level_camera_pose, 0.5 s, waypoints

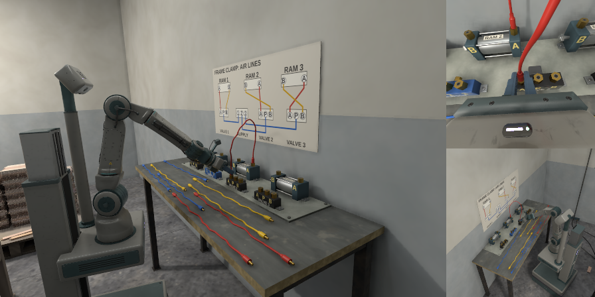R 19 350 1179, 69 60 40, 50 0 -86, 13. Base. Camera 429, -1 20 98, 100 4 0
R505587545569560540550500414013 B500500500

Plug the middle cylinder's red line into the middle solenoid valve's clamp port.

R505587545569560540550500414023
